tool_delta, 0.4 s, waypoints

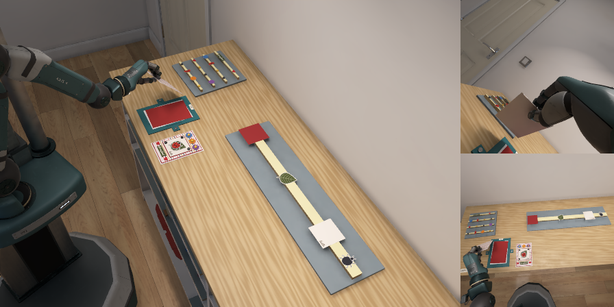R -253 925 1221, 49 69 53, 47 -72 51, 0, tips 15 39 124, 21 53 125, 4 52 125. Base. Camera 1063, 0 73 68, 100 0 0

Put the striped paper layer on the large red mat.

R498500500500500500501t500503499i500497499m500499499 B465501460
